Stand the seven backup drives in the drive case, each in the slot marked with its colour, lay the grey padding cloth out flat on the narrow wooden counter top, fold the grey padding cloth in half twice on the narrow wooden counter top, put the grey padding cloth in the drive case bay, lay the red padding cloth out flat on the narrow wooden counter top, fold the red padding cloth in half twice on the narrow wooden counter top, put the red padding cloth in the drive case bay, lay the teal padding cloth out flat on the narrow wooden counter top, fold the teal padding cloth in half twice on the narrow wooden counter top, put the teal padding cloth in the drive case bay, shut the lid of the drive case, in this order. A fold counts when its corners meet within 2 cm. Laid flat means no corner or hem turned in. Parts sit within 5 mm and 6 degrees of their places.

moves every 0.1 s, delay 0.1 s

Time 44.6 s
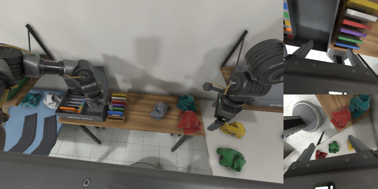C554 R577620308500600500544500590110e622510298 L446665343500600500599500490110e399563330 E506554

L535510496
L521515498
L510518499
L503518500
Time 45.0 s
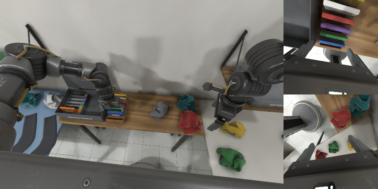C554 R577620308500600500544500590110e621509298 L457669342500600500599500490110e407567332 E506554

L500516500
L500512500
L501508499
L501504500
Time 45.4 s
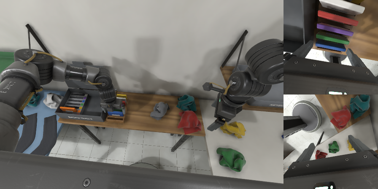C554 R577620308500600500544500590110e622509298 L459675342500600500599500490110e409572332 E506554

hold
L499500500
hold
hold
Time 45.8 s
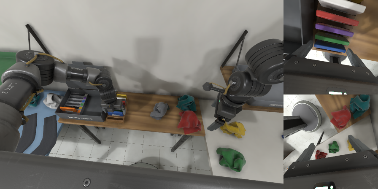C554 R577620308500600500544500590110e622509298 L459676342500600500599500490110e409572332 E506554

L500500500500500500478
hold
hold
hold
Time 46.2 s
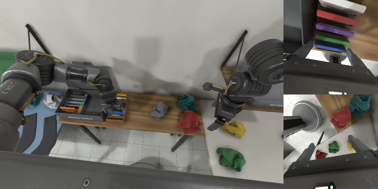C554 R577620308500600500544500590110e622509298 L459676342500600500599500490100e409572332 E506554

hold
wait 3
L500496500
L500490500
L500482500
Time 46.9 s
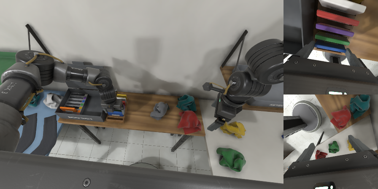C554 R577620308500600500544500590110e622509298 L459676342500600500599500490099e409572332 E506554

L500476499
L500469500e494477503
L499466500e494474503
L495465501e491475501
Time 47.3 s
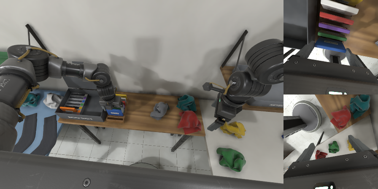C554 R577620308500600500544500590110e622509298 L459667342500600500599500490099e407566332 E506554

L489468501e486478498
L478475505e478479494
L466483509
L456491514
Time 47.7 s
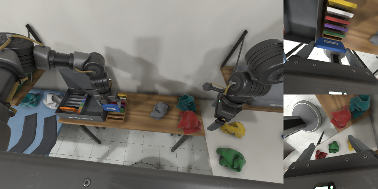C554 R577620308500600500544500590110e621510298 L454654343500600500599500490099e401557332 E506554

L450496518
L447499521
L448499521
L448499521e476495485
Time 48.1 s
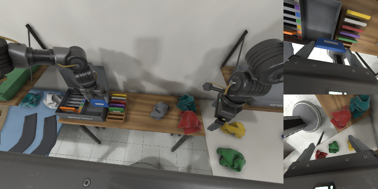C554 R577620308500600500544500590110e622509298 L435652350500600500599500490099e388554325 E506554

L448499521e479494485
L447500520e482495486
L447499521e486497489
L447500521e490498492
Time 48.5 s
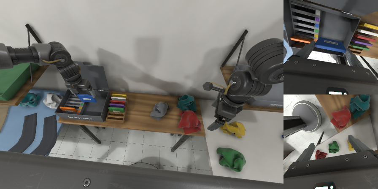C554 R577620308500600500544500590110e622509298 L414652358500600500599500490099e379552319 E506555

L449500521e494500495
L452501518e497501498
L458503515e500503500
L468509509e502505500
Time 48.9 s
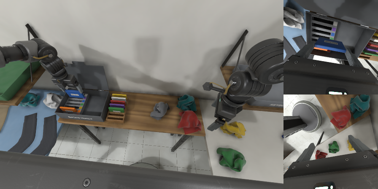C554 R577620308500600500544500590110e622509298 L392652367501600500599499490099e376552316 E506555

L478514505
L488518503
L495521501
L500522500
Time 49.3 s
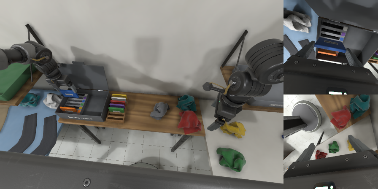C554 R577620308500600500544500590110e622509298 L382657370500600500599500490099e377555317 E506554

L501520500
L500515500
L500510499
L500505499
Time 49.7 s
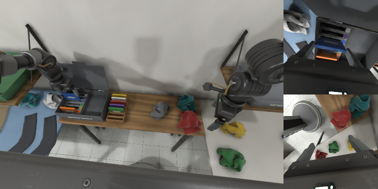C554 R577620308500600500544500590110e622509298 L382666370500600500599500490099e380561318 E506554

hold
hold
hold
L501501500
L500502500
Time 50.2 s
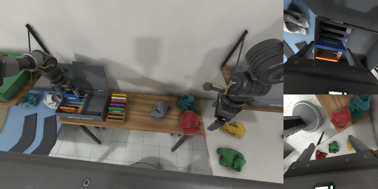C554 R577620308500600500544500590110e622509298 L382667370500600500599500490099e380562319 E506554

L500504500
L500506499
L500507499
L500506500
